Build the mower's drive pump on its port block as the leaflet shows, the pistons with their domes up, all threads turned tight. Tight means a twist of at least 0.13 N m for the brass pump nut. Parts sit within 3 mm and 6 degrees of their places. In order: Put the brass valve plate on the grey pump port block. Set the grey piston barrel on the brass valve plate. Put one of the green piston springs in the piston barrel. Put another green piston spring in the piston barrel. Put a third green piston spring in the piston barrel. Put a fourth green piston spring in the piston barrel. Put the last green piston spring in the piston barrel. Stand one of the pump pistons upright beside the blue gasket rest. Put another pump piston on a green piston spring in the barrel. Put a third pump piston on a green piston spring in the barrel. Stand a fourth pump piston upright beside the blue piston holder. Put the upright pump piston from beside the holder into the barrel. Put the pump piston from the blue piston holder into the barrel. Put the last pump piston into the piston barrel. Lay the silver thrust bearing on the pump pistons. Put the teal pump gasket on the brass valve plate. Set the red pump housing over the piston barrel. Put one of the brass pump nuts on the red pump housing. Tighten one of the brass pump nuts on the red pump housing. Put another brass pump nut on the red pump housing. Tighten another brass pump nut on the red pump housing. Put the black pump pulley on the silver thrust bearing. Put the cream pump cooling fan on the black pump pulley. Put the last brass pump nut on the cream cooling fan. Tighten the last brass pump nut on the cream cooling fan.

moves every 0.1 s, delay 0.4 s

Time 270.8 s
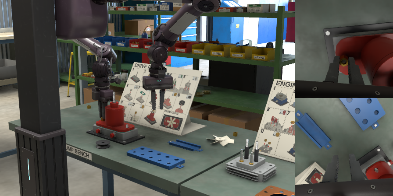C513 R510604647499600500402499479020e548495596 L452626693500600500542500409016e405529746

L497500499500551501500
L498500500500551501500e520483503
L498500500500551501500
L498500500500548501500
L498500500500541500500
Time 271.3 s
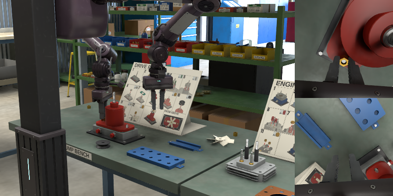C513 R510604647499600500402499479020e548495596 L452626693500600500449500414016e414522748

L498500500500529500510
L498500501500513500500
L498500501500503500500
hold
hold
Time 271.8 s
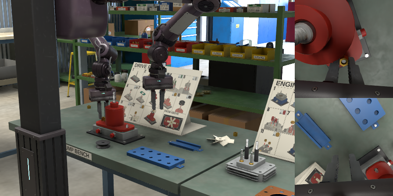C513 R510604647499600500402499479020e548495596 L452626693500600500403500477016e422514748

hold
L500499499
hold
L500499499500492500500
L499499500500477500500
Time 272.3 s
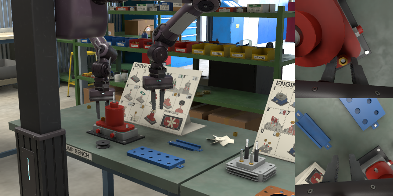C513 R510604647500600500402499479020e548495596 L451626693500600500402500480026e422514748

L498499500500464500500
L498500500500455500500
L499500500501450500500
L499500500501449500500
L499500500500449499500
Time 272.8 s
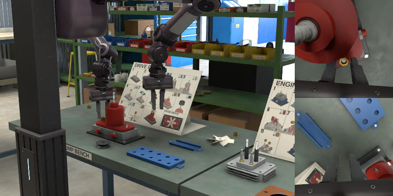C513 R510604647499600500402499479020e548495596 L452626693500600500413500450026e419517748

L499500500500448499500
L499499499500449500500
L499499500500449500500
L499500500501449500500
L499500500501449500500e490511495
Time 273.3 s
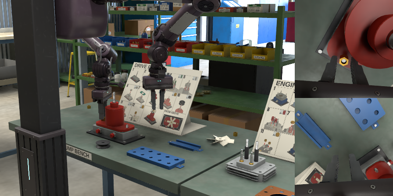C513 R510604647499600500402499479020e548495596 L452626693500600500492500400026e409525747

L499500500500449500500
L499500499500449500500
L499500499501449500500
L498499499501449500500
L499499500500449500500
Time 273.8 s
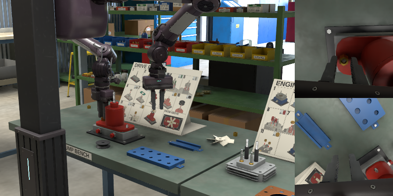C513 R510604647500600500402499479020e548495596 L452626693500600500578500437026e402532744

L499500500500449500500
L499500500501449500500
L499500500501449500500
L499500499500449500500e491508491
L499500500500449500500
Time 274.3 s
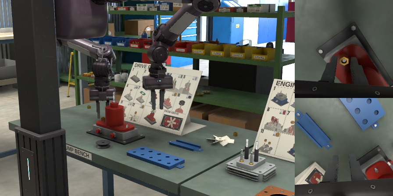C513 R510604647500600500402499479020e548495596 L452626693499600500596501529026e395539739

L499500500501448500500
L498500499501449500500
L499499499500449499500
L499499500500449499500
L499500500500453500500e495508489
